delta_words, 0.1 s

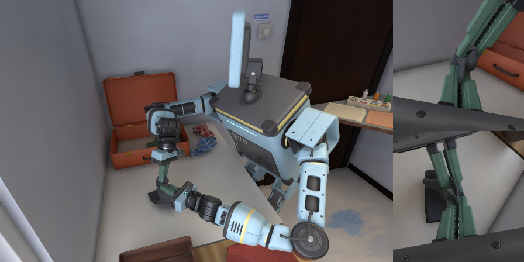R -152 590 656, -19 94 -29, -51 -34 -79, 4. L -149 625 646, -84 0 53, 53 3 84, 5. Base. Camera 773, -2 50 86, 100 3 0

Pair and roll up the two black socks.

R left 1 up 6 away 1 tipaway 1 open 26 L right 0 close 5 B500500500
